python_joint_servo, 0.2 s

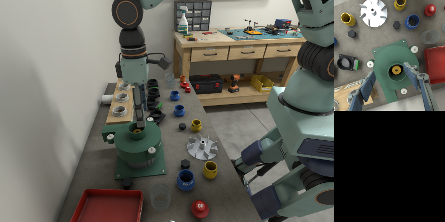R joints -10 31 6 94 -4 56 2, 532 130 188, -1 0 -100, -26 97 0, 76. Torso joints 376. Base. Camera 356 551 505, 18 -80 -57, -98 -21 -2
arm.servo_j([-0.176, 0.546, 0.104, 1.640, -0.061, 0.969, 0.041])
arm.gripper.move(0.076)
torso.move(0.376)
base.move(0.000, 0.000, 0.000)

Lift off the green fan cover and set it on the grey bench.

arm.servo_j([-0.205, 0.585, 0.107, 1.574, -0.063, 0.990, 0.069])
